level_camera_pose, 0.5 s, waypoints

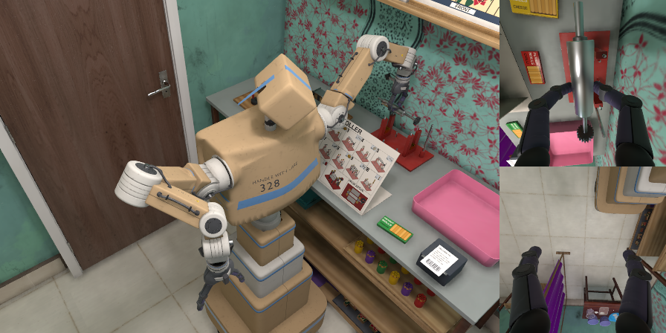R -101 1115 628, 0 100 0, 80 0 60, 126, tips 0 -74 146, 0 74 147. L 640 1123 1541, 5 100 4, 81 -6 58, 26, tips 0 22 145, 0 -21 146. Base. Camera 1345, -1 69 72, 100 2 0
R475779407500600500580500560126t500500500i500500500 L660781635505600504581494558026t500500500i500500500 B500500500

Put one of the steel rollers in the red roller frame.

L672788628500600501581500559012t500466481i500546470
